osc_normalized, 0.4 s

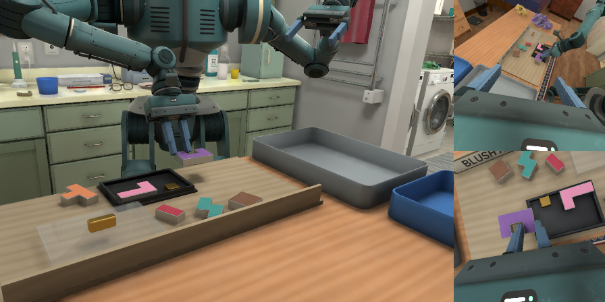R 403 -45 84, 50 16 -85, 30 -95 0, 24. L 299 294 330, 50 -69 -53, -80 -60 2, 110. Base. Camera 1179 -150 355, -91 25 -33, 25 97 5

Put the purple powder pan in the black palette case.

[0.038, -0.135, 0.001, 0.000, 0.002, -0.430, 0.67, 0.000, 0.000, 0.000, 0.000, 0.000, 0.000, -1.00, 0.000, 0.000, 0.000]
